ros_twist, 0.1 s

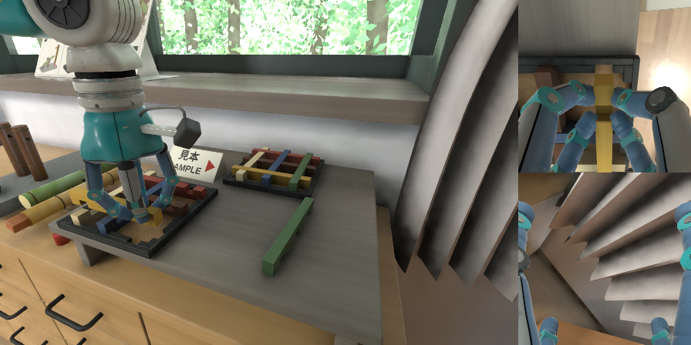R 456 -246 180, 78 18 -59, 20 -98 -4, 126, tips 0 -73 123, 72 0 123, 0 72 123, -72 0 123. L 375 243 139, 0 -1 -100, -76 -64 0, 16, tips 0 14 123, 16 0 123, 0 -16 122, -15 0 122. Base. Camera 166 26 316, 86 26 -44, 29 -96 0

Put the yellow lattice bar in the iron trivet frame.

right_twist: {linear: {x: 0.000, y: 0.000, z: 0.000}, angular: {x: 0.00, y: 0.00, z: 0.00}}
right_gripper: {position: 0.126}
right_thumb: {thumb_x: 0.000, thumb_y: 0.000, thumb_z: 0.000}
right_index: {index_x: 0.000, index_y: 0.000, index_z: 0.000}
right_middle: {middle_x: 0.000, middle_y: 0.000, middle_z: 0.000}
right_ring: {ring_x: 0.000, ring_y: 0.000, ring_z: 0.000}
left_twist: {linear: {x: 0.007, y: -0.003, z: -0.041}, angular: {x: 0.00, y: 0.00, z: 0.00}}
left_gripper: {position: 0.002}
left_thumb: {thumb_x: 0.000, thumb_y: 0.000, thumb_z: 0.000}
left_index: {index_x: 0.000, index_y: 0.000, index_z: 0.000}
left_middle: {middle_x: 0.000, middle_y: 0.000, middle_z: 0.000}
left_ring: {ring_x: 0.000, ring_y: 0.000, ring_z: 0.000}
cmd_vel: {linear: {x: 0.000, y: 0.000}, angular: {z: 0.00}}
